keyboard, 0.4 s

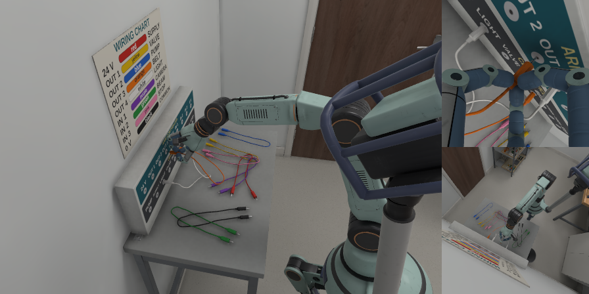R -164 664 762, -61 78 15, -16 -31 94, 6, tips 0 -11 133, 10 6 128, -9 7 133. Base. Camera 829, -1 64 77, 100 2 0

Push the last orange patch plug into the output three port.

> a4 f4 w4 x6
